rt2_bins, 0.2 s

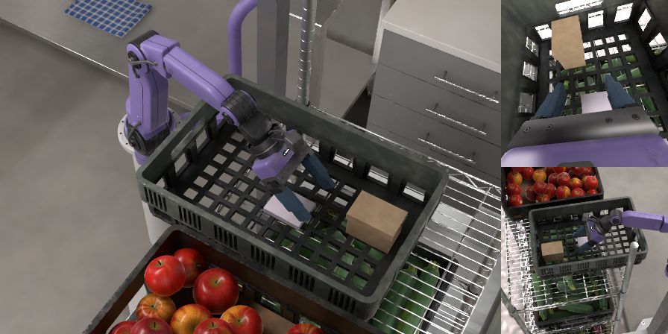R 528 254 53, 53 51 -67, 69 -73 0, 74. Camera 1259 -33 1147, -60 14 -79, 23 97 0

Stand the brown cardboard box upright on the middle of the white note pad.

0 138 152 123 129 128 129 55
